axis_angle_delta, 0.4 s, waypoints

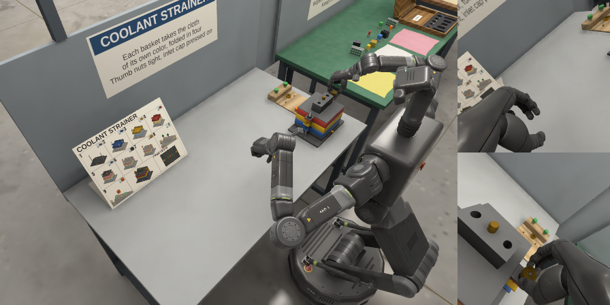R 413 -291 164, 1 0 -100, 99 16 1, 16, tips 27 31 124, 24 65 126, 7 58 124, -10 43 56, -22 42 51. L 397 278 163, -1 -9 -100, -99 17 0, 28, tips 15 -25 124, 24 -68 125, 6 -69 125, -10 -40 66, -22 -39 59. Base. Camera -93 1021 1188, 45 -48 -75, -73 -68 0

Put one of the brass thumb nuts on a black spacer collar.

right position: -0.2 0.6 -0.1; rotation: 0.01 0.52 0.85 0.7; gripper: 1.5; thumb: 0.0 0.0 0.0; index: -0.1 0.1 0.0; middle: 0.0 0.1 0.0; ring: 0.0 0.0 0.0; little: 0.1 0.0 0.1
left position: 0.0 0.1 0.0; rotation: -0.94 0.32 0.09 0.2; gripper: 2.9; thumb: 0.0 0.0 0.0; index: 0.0 0.1 0.0; middle: 0.0 0.1 0.0; ring: 0.0 0.0 0.0; little: 0.1 0.0 -0.1
base: 0.0 0.0 0.0
